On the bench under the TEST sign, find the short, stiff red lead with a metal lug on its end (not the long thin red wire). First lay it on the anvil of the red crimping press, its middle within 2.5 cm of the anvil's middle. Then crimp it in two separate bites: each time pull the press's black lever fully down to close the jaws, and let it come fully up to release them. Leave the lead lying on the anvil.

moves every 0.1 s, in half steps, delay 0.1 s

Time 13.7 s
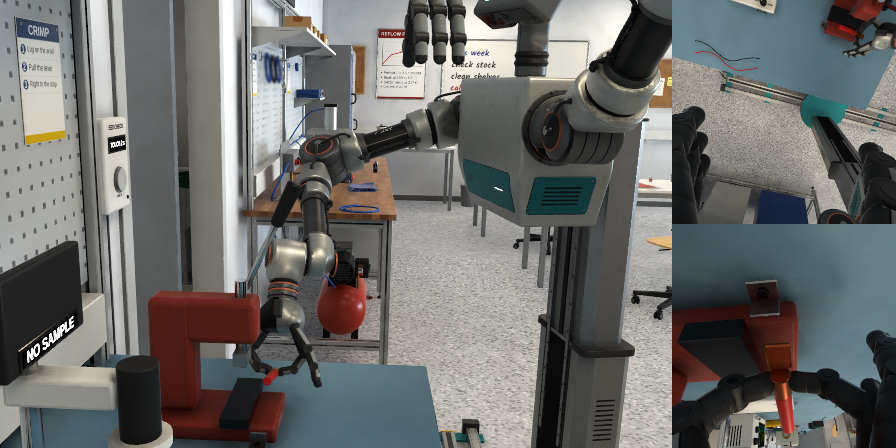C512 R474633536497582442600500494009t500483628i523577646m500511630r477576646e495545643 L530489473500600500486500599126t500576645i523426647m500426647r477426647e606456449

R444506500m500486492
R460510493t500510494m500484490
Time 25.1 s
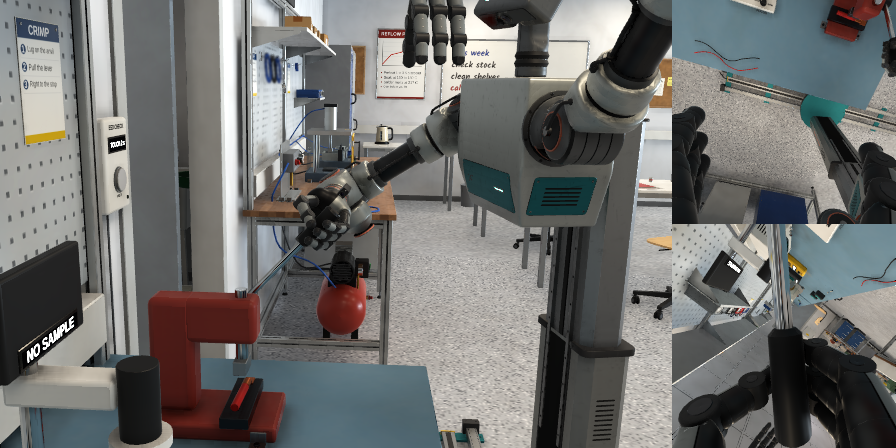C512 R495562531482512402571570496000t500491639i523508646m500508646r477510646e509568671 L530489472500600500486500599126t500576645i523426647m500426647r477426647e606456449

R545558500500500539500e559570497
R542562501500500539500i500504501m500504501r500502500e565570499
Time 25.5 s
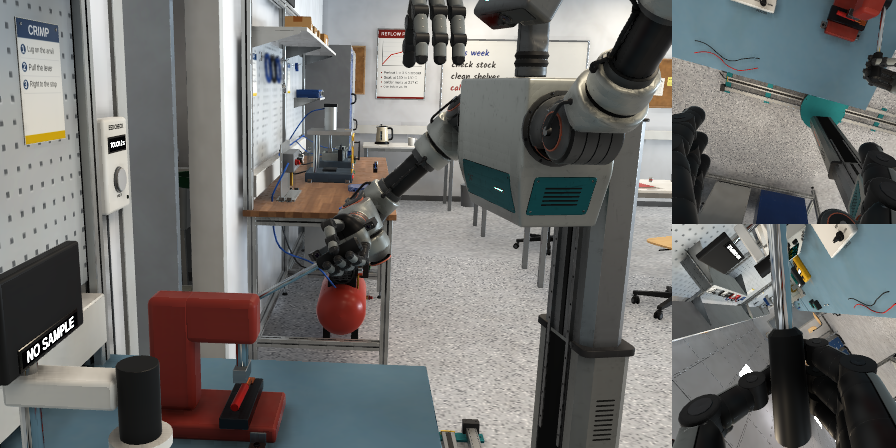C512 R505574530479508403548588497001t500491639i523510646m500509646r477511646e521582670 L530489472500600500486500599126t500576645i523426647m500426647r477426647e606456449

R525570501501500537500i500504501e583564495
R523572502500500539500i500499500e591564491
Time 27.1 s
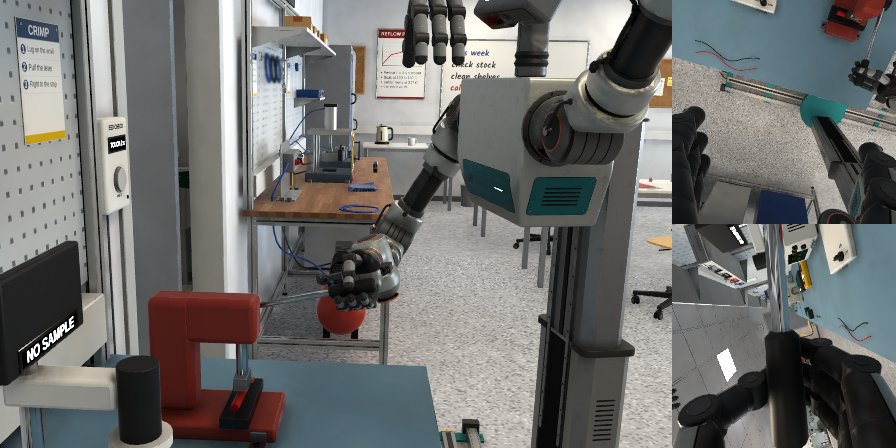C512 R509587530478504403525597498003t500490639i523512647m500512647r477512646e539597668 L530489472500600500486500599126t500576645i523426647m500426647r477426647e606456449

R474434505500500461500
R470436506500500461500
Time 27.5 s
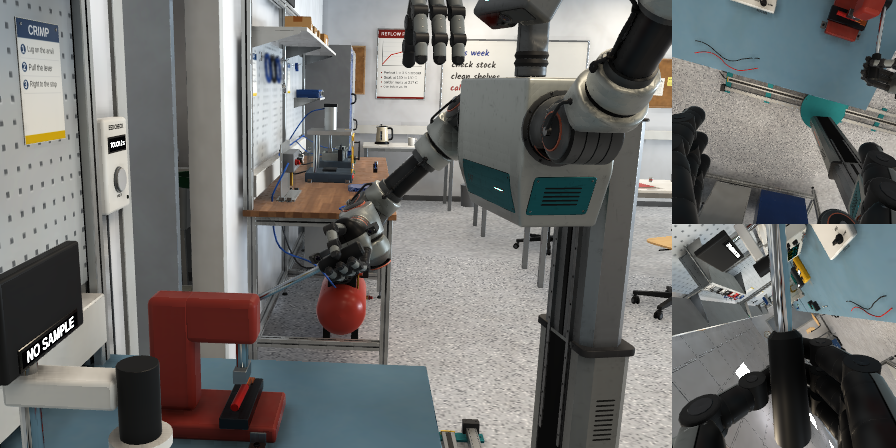C512 R503573530480509403551586497003t500491639i523512647m500512647r477512646e521583670 L530489472500600500486500599126t500576645i523426647m500426647r477426647e606456449

R457442505498500461500
R453446506498500461500
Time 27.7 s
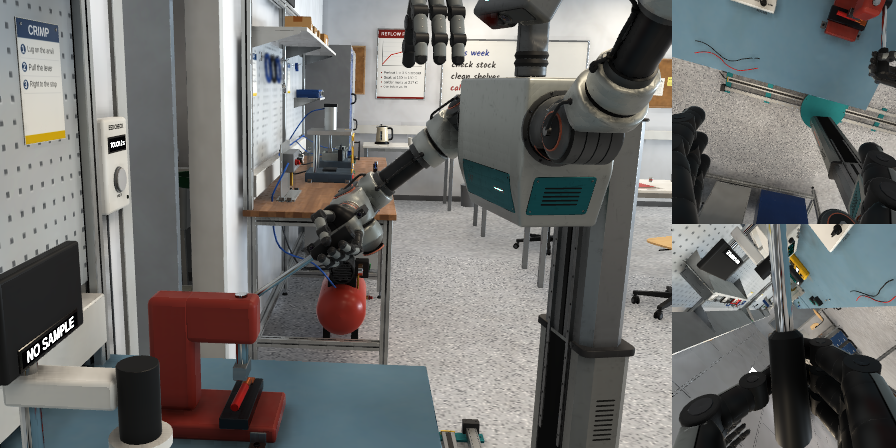C512 R499567530481511402563578496002t500492639i523512647m500512647r477512646e516576670 L530489472500600500486500599126t500576645i523426647m500426647r477426647e606456449

R448450506499500463500
R447452506499500463500
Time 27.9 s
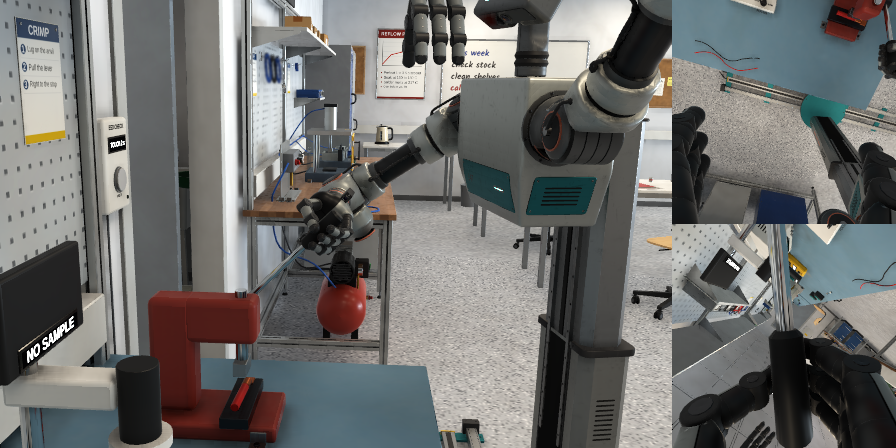C512 R494561531483512402573568496002t500492639i523512647m500512647r477512646e510570671 L530489472500600500486500599126t500576645i523426647m500426647r477426647e606456449

R442456506499500463500
R442462506499500463500
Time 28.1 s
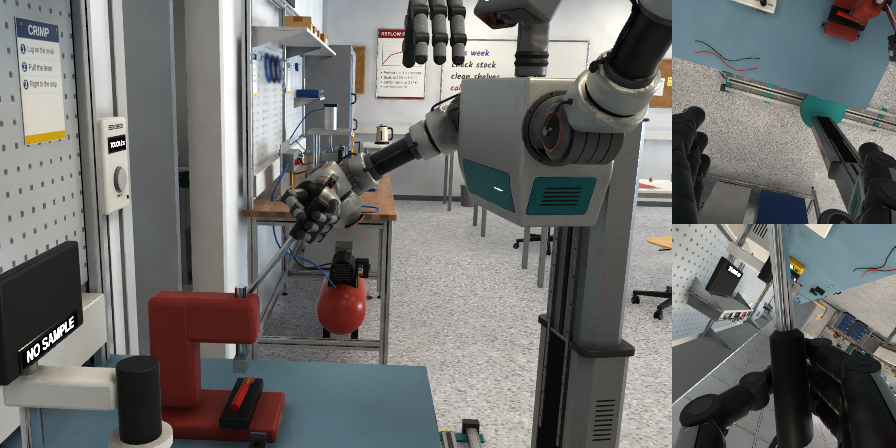C512 R488556531485514402582557496002t500492639i523512647m500512647r477512646e506562671 L530489472500600500486500599126t500576645i523426647m500426647r477426647e606456449

R451470505499502470500
R464478506498502478500
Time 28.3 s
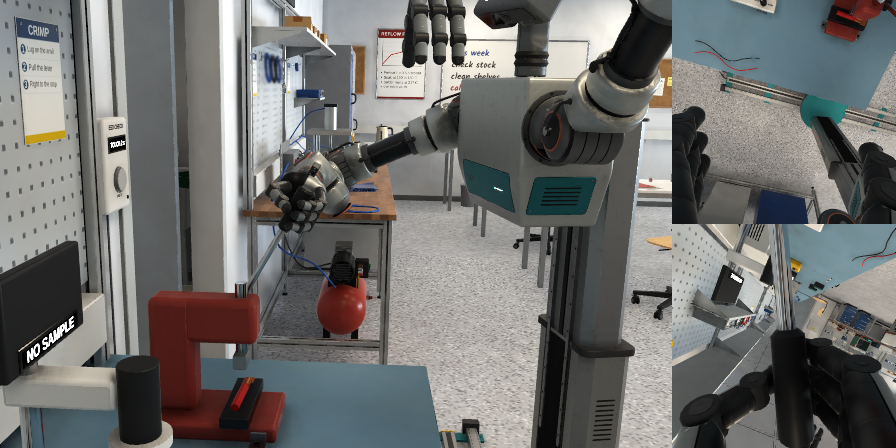C512 R482553531487515402589546495001t500492639i523512647m500512647r477512646e502555672 L530489472500600500486500599126t500576645i523426647m500426647r477426647e606456449

R480488503499500487500
hold
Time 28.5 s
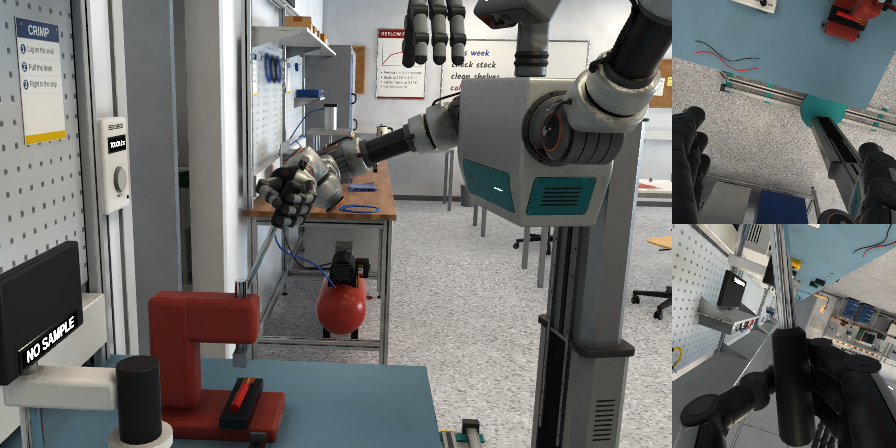C512 R478551532488516402592540495001t500493638i523513647m500512647r477512646e500551672 L530489472500600500486500599126t500576645i523426647m500426647r477426647e606456449

Rt500504498i500497499m500498500r500499500
Rt500505497i500495499m500497499r500497500
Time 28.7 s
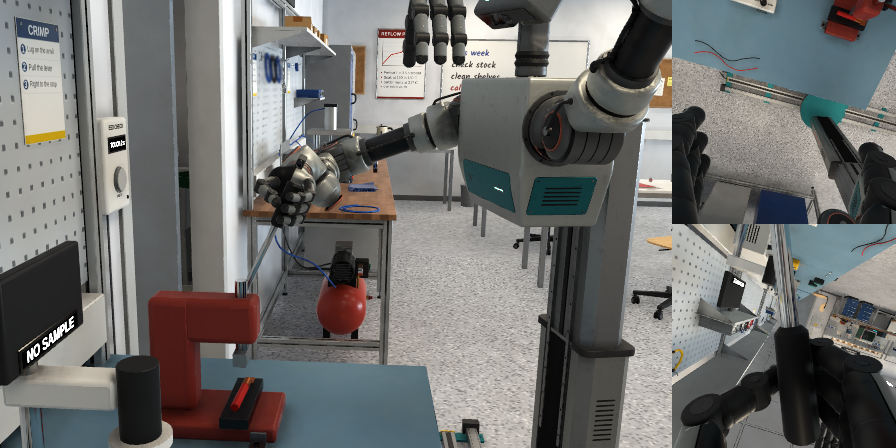C512 R478551532488516402592539495000t500495637i523513647m500513647r477513647e500550672 L531489472500600500486500599126t500576645i523426647m500426647r477426647e606456449

Rt500491501i500508500m500508500r500509500
Rt500479504i500513501m500513501r500512501
Rt500472507i500519504m500519504r500519504
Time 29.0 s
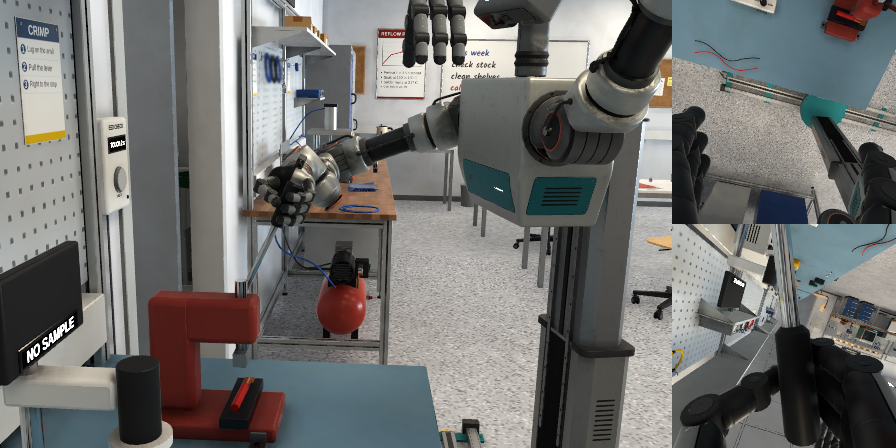C512 R478551532488516402592539495006t500492638i523516647m500516647r477516647e500550672 L530489472500600500486500599126t500576645i523426647m500426647r477426647e606456449

Rt500471506i500519503m500519503r500519503
Rt500470502i500519501m500518501r500518501
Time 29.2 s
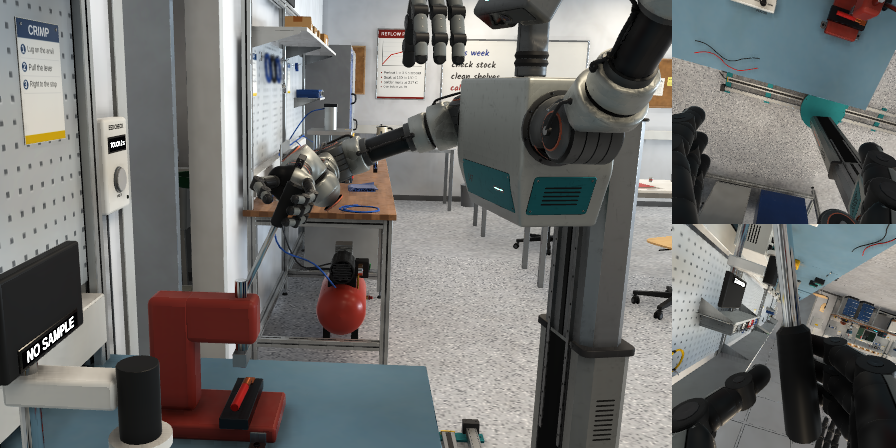C512 R478550532488516402592539495035t500475642i523528650m500527650r477527650e500549672 L530489473500600500486500599126t500576645i523426647m500426647r477426647e606456449

R500500500t500475501i500515499m500515499r500515499
Rt500481500i500514498m500514498r500515498
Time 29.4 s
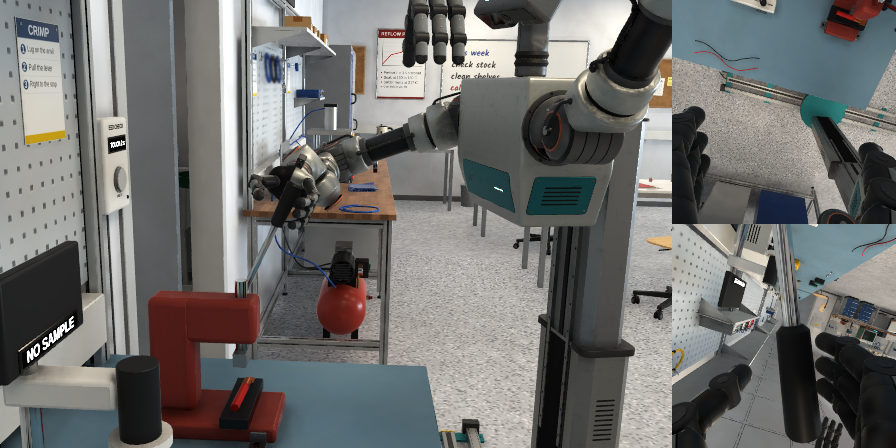C512 R478550532488516402592539495061t500459644i523538650m500538650r477538650e500549672 L530489472500600500486500599126t500576645i523426647m500426647r477426647e606456449

Rt500487501i500514498m500514498r500514498
Rt500491500i500513497m500513497r500513497
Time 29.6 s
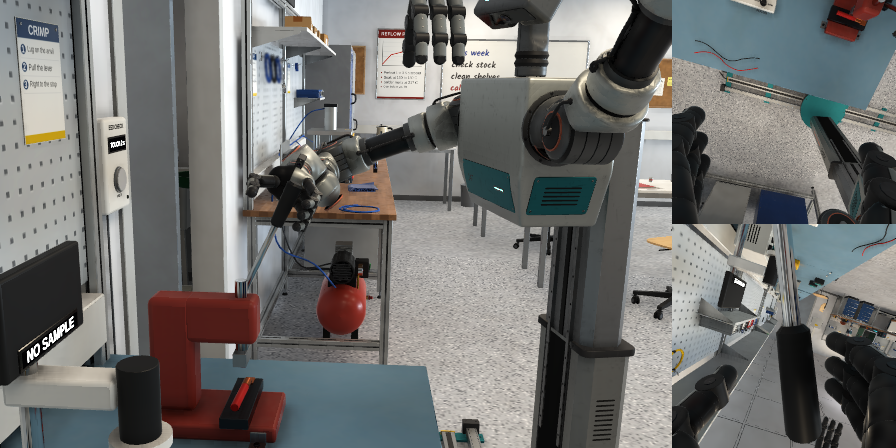C512 R478550532488516402592539495080t500448644i523546649m500546649r477546649e500549673 L530489472500600500486500599126t500576645i523426647m500426647r477426647e606456449

Rr500509498
Rt500497500
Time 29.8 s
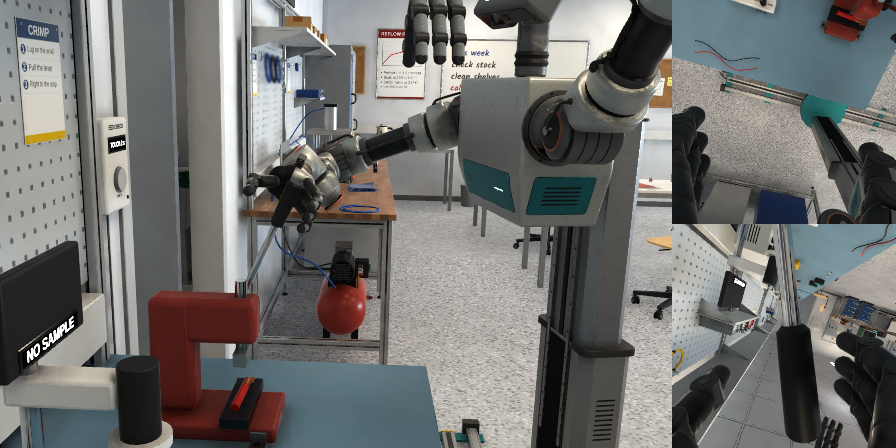C512 R478550532488516402592539495093t500443645i523554648m500554647r477554647e500549673 L530489472500600500486500599126t500576645i523426647m500426647r477426647e606456449

hold
Rm500501500
R501500503
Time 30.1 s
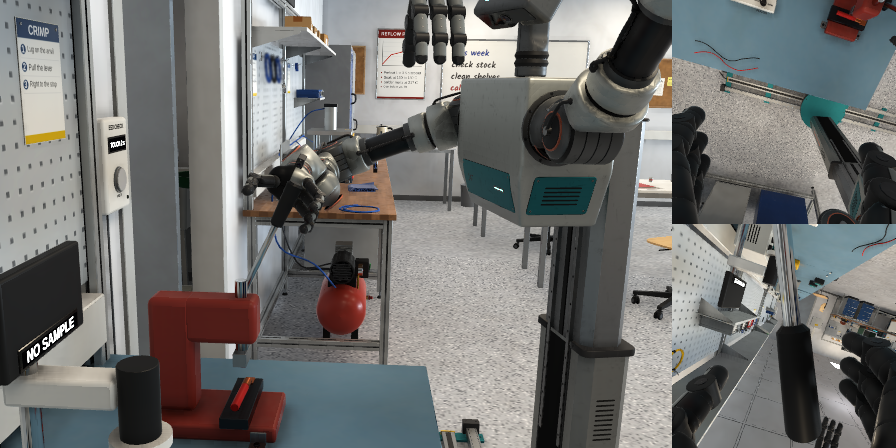C512 R478550532488516402592539495098t500441645i523557647m500557647r477557647e500549673 L530489472500600500486500599126t500576645i523426647m500426647r477426647e606456449

R506494524
R513484550
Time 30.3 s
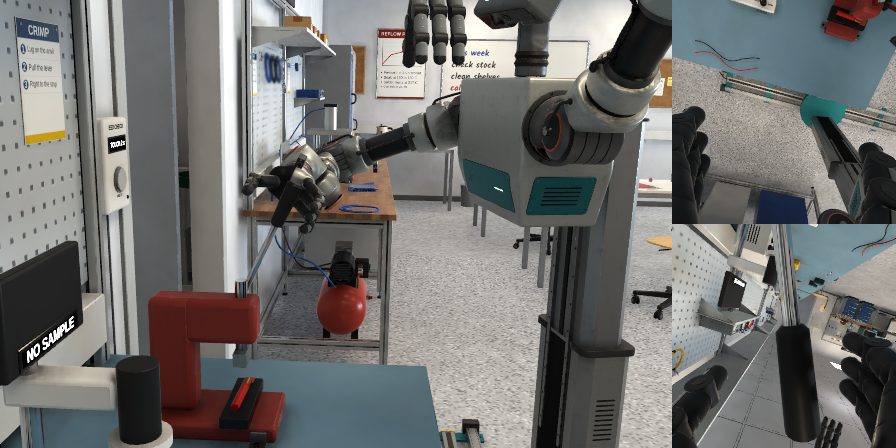C512 R478550533488516402592539495099t500441645i523557647m500557647r477557647e500549673 L530489472500600500486500599126t500576645i523426647m500426647r477426647e606456449

R519476574
R525472586
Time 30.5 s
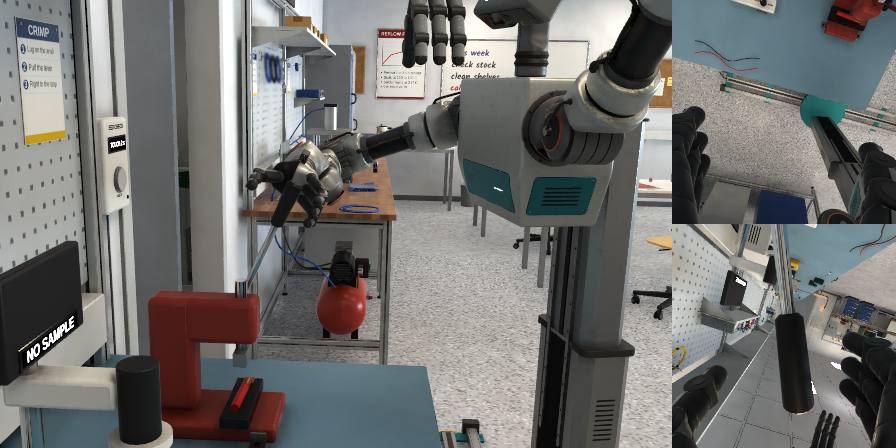C512 R480548539488516402592539495099t500441645i523557647m500557647r477557647e501548678 L530489472500600500486500599126t500576645i523426647m500426647r477426647e606456449

R528470592
R525472588
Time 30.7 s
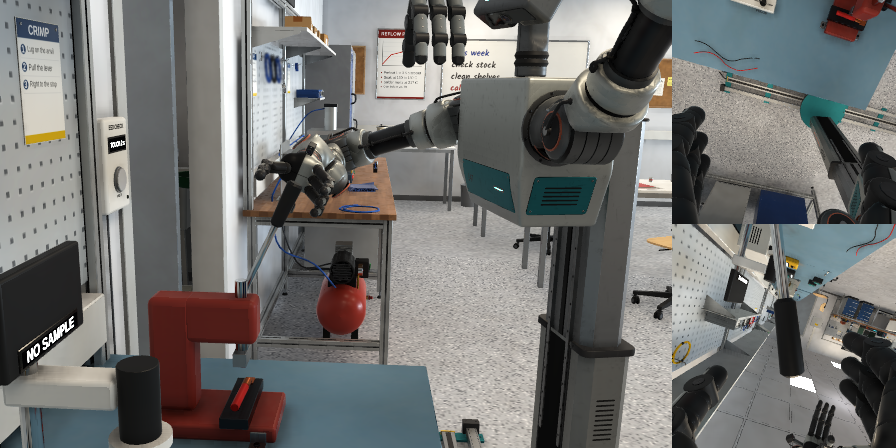C512 R483545549487516402592539494099t500441645i523557646m500557647r477557647e504545687 L530489472500600500486500599126t500576645i523426647m500426647r477426647e606456449

R520476572
R514482552
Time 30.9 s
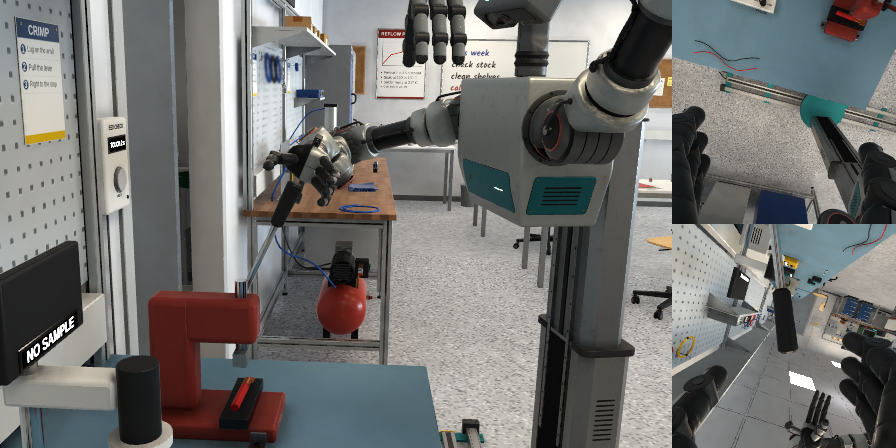C512 R486542558487516402592539494099t500441645i523557646m500557647r477557647e508541697 L530489473500600500486500599126t500576645i523426647m500426647r477426647e606456449

R509490527
hold
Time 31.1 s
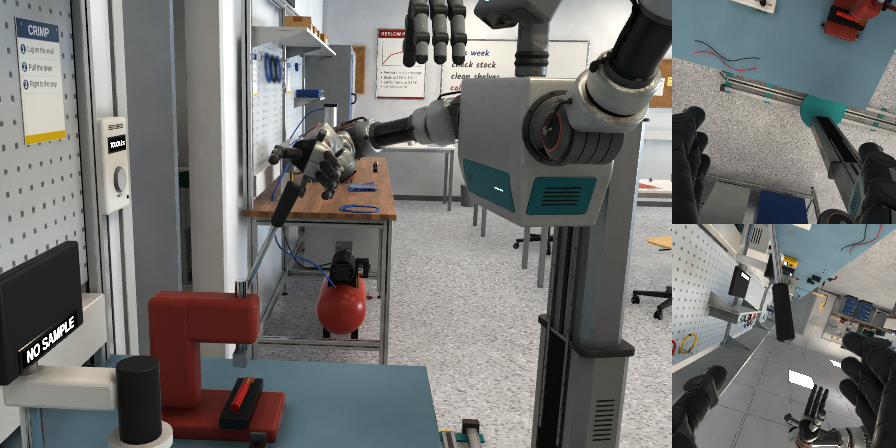C512 R487540563487516402592539494099t500441645i523557646m500557647r477557647e511538703 L531489473500600500486500599126t500576645i523426647m500426647r477426647e606456449

hold
R498500499
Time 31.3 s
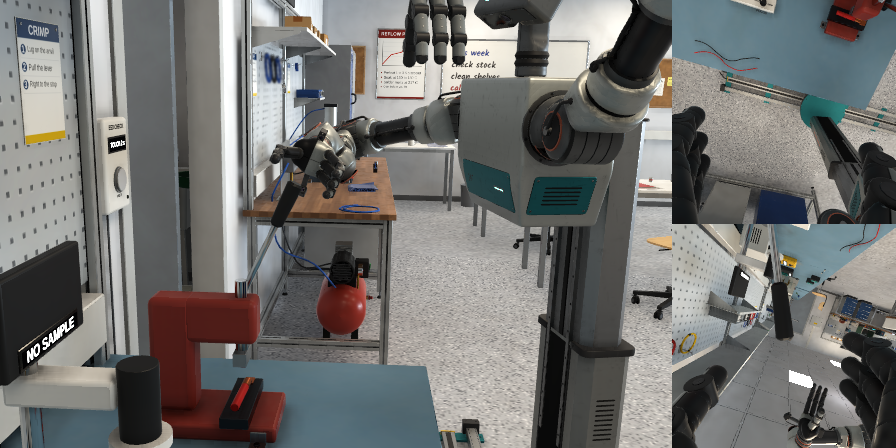C512 R487540563488516402592539495099t500441645i523557646m500557647r477557647e511537704 L531489472500600500486500599126t500576645i523426647m500426647r477426647e606456449

hold
hold
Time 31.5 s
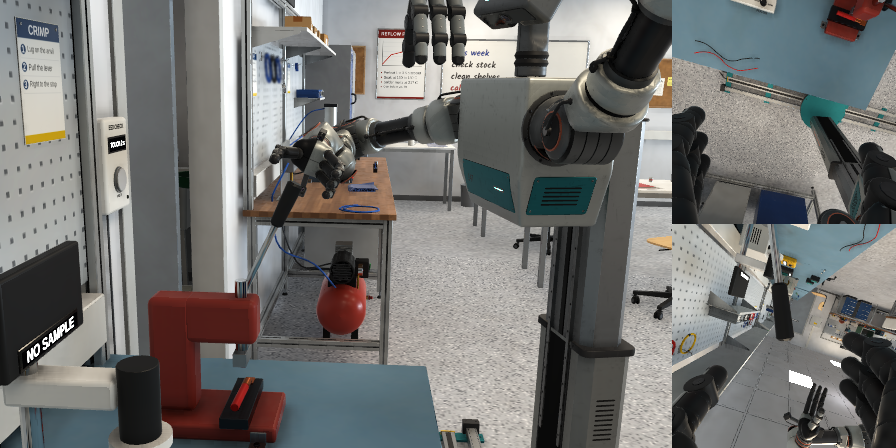C512 R487540563488516402592539495099t500441645i523557646m500557647r477557647e511537704 L530489472500600500486500599126t500576645i523426647m500426647r477426647e606456449

hold
hold
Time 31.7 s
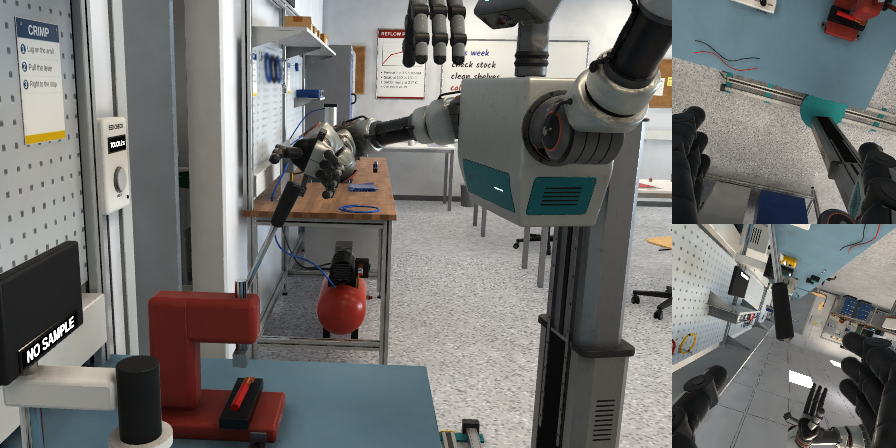C512 R487540564488516402592539495099t500441645i523557646m500557647r477557647e511537704 L530489472500600500486500599126t500576645i523426647m500426647r477426647e606456449

hold
hold
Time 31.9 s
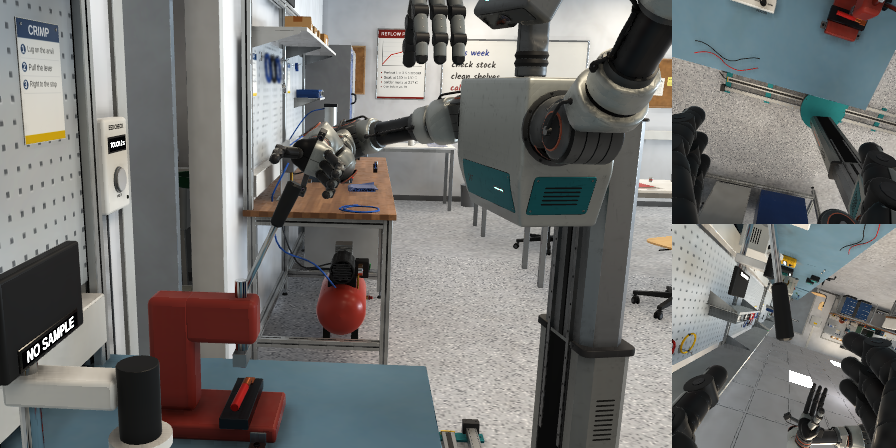C512 R487540564488516402592539495099t500441645i523557646m500557647r477557647e511537704 L530489472500600500486500599126t500576645i523426647m500426647r477426647e606456449

hold
hold
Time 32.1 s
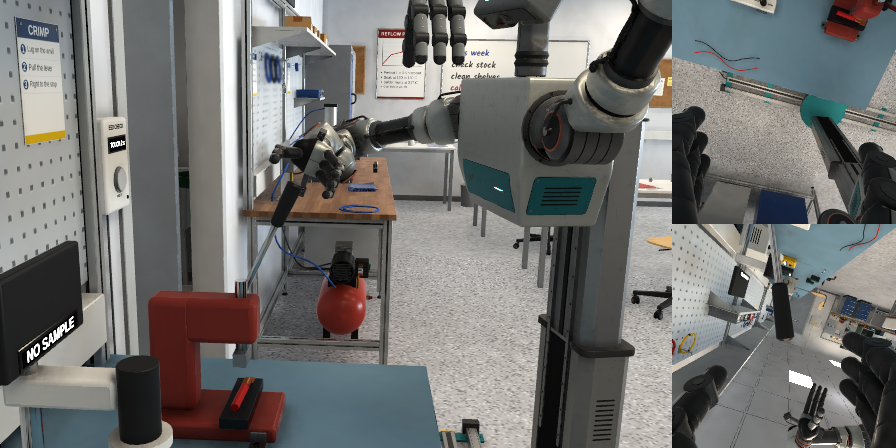C512 R487540563488516402592539495099t500441645i523557646m500557647r477557647e511537704 L530489472500600500486500599126t500576645i523426647m500426647r477426647e606456449

hold
hold
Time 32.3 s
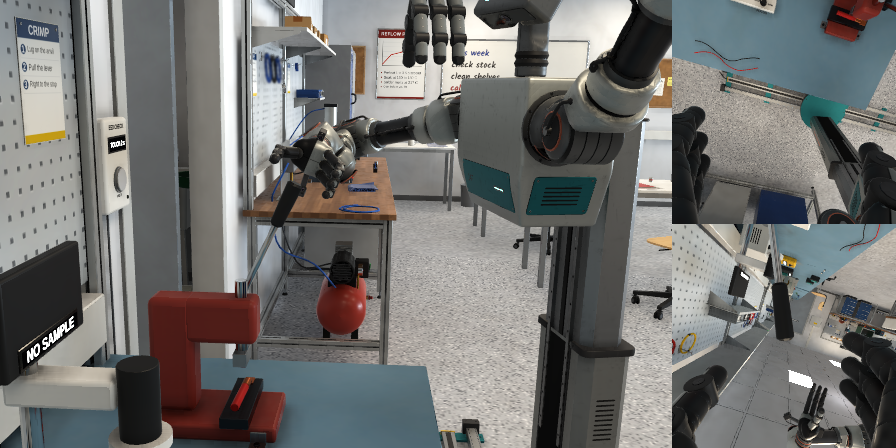C512 R487540564488516402592539495099t500441645i523557646m500557647r477557647e511537704 L530489472500600500486500599126t500576645i523426647m500426647r477426647e606456449

done
